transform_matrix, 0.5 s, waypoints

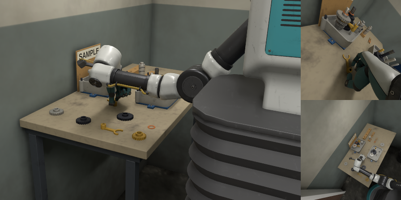R 550 -294 809, -1 0 -100, 16 -99 0, 15, tips 17 26 106, 18 68 107, 6 44 74, -10 40 66, -21 39 59. Base. Camera 3 692 1261, 36 -86 -36, -92 -40 4
matrix: 0.988 0.157 -0.011 0.550 0.157 -0.988 -0.004 -0.294 -0.011 0.002 -1.000 0.809; gripper: 0.015; thumb: 0.017 0.026 0.106; index: 0.018 0.068 0.107; middle: 0.006 0.044 0.074; ring: -0.010 0.040 0.066; little: -0.021 0.039 0.059
base: 0.000 0.000 0.000

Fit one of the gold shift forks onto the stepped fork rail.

matrix: 0.988 0.154 -0.006 0.551 0.154 -0.988 -0.001 -0.294 -0.006 0.000 -1.000 0.804; gripper: 0.010; thumb: 0.017 0.031 0.106; index: 0.018 0.063 0.107; middle: 0.007 0.044 0.074
